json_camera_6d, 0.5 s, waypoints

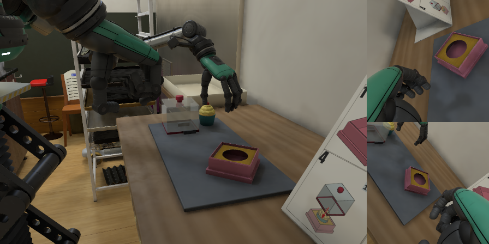R -79 -16 409, 3 93 37, 77 -25 59, 20, tips 17 22 107, 17 72 107, 7 43 74, -10 40 66, -21 39 59. L 95 -52 775, 1 94 35, -68 -25 69, 74, tips 15 -2 124, 21 -91 125, 4 -91 125, -12 -92 122, -27 -93 108. Base. Camera 341, -1 -94 -34
{"right": {"position": [-0.079, -0.016, 0.409], "rotation": [-0.642, -0.265, 0.720, 0.766, -0.253, 0.590], "gripper": 0.020, "thumb": [0.017, 0.022, 0.107], "index": [0.017, 0.072, 0.107], "middle": [0.007, 0.043, 0.074], "ring": [-0.010, 0.040, 0.066], "little": [-0.021, 0.039, 0.059]}, "left": {"position": [0.095, -0.052, 0.775], "rotation": [-0.736, 0.245, -0.631, -0.676, -0.247, 0.694], "gripper": 0.074, "thumb": [0.015, -0.002, 0.124], "index": [0.021, -0.091, 0.125], "middle": [0.004, -0.091, 0.125], "ring": [-0.012, -0.092, 0.122], "little": [-0.027, -0.093, 0.108]}, "base": [0.000, 0.000, 0.000]}

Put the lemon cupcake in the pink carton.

{"right": {"position": [-0.079, -0.016, 0.409], "rotation": [-0.642, -0.264, 0.720, 0.766, -0.253, 0.591], "gripper": 0.020, "thumb": [0.017, 0.022, 0.107], "index": [0.017, 0.072, 0.107], "middle": [0.007, 0.044, 0.073], "ring": [-0.010, 0.040, 0.065], "little": [-0.021, 0.039, 0.059]}, "left": {"position": [0.077, -0.105, 0.899], "rotation": [-0.903, 0.155, -0.401, -0.430, -0.308, 0.849], "gripper": 0.074, "thumb": [0.015, -0.002, 0.125], "index": [0.021, -0.091, 0.125], "middle": [0.004, -0.092, 0.125], "ring": [-0.012, -0.092, 0.122], "little": [-0.028, -0.093, 0.108]}, "base": [0.000, 0.000, 0.000]}
